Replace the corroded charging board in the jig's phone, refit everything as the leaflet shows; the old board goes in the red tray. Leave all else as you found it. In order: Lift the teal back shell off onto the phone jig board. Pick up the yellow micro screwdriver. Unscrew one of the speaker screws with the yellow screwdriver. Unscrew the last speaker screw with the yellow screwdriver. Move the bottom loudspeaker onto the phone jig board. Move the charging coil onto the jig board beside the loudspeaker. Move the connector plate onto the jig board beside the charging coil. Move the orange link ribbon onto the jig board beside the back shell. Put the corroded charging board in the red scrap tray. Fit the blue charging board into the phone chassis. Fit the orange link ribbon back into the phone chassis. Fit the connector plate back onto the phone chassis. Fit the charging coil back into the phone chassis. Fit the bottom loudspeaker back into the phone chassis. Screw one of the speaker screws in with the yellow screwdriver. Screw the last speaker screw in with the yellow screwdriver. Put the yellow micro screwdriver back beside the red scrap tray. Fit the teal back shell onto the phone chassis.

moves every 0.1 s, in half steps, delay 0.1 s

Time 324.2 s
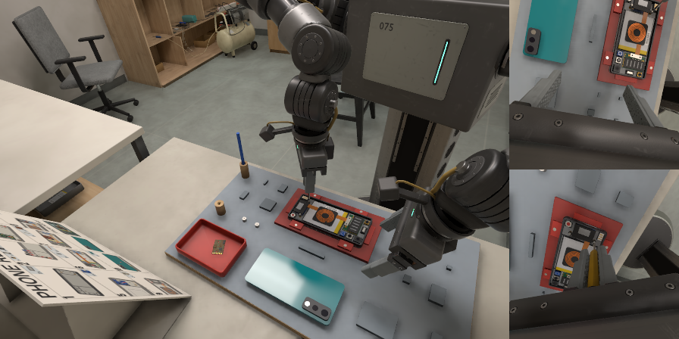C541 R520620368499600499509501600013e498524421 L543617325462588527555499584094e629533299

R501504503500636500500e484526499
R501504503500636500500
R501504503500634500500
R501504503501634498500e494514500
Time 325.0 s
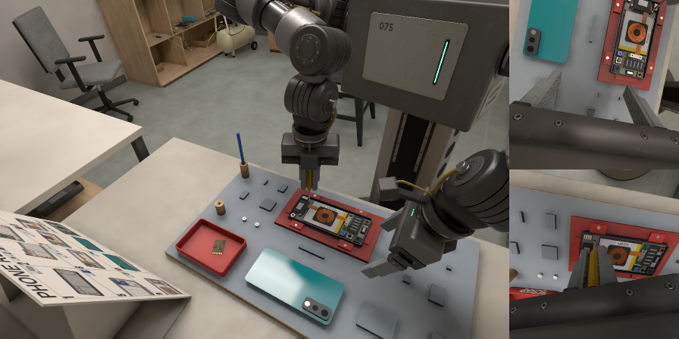C541 R520620369500600499596500470013e493531421 L543616325462588527555499584094e629533299

R503504499501636498500e504502495
R503504499501634498500e501504496
R503504499501634498500e503498497
R501504498501636498500
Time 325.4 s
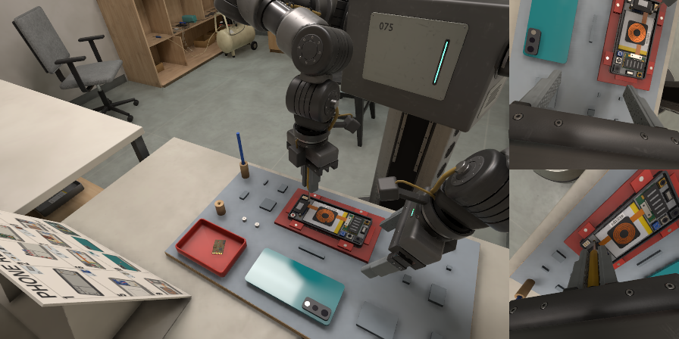C541 R521620368499600499537500407013e494531420 L543616325462588527555499584094e629533299

R501504498501636498500e503500499
R501504498501636498500e501504498
R501504498501636498500e503498499
R498504499501636498500e498504499
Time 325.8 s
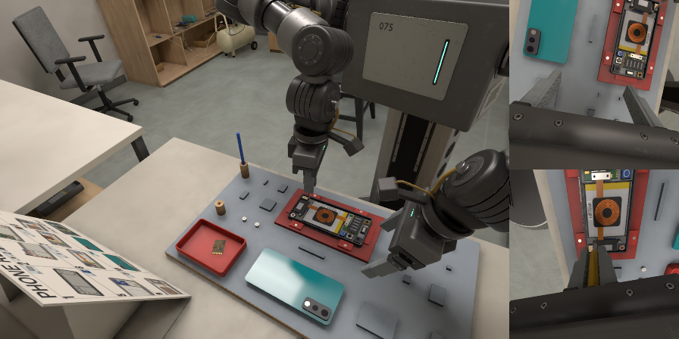C541 R521620368499600499451499413013e494530420 L543617325462588527555499584094e629533299

R498504499501634498500e500500500
R498504499501634498500e497504501
R498502499501626498500
R500498500500586500500
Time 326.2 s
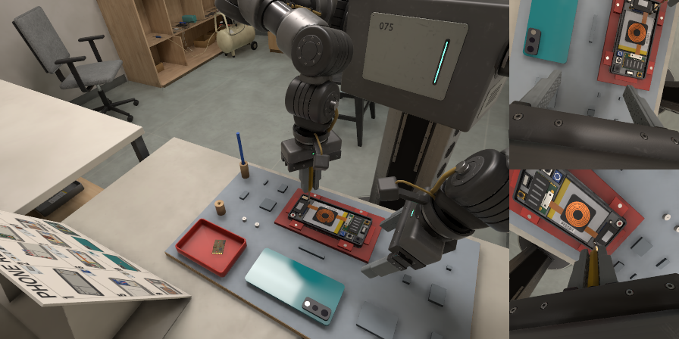C541 R520620368499600500402499483013e494530420 L543617325462588527555499584094e629533299

R500492500500532500500
R500492500500460500500e505482504
R502494501500406500500e509474503
R501498503500374500500
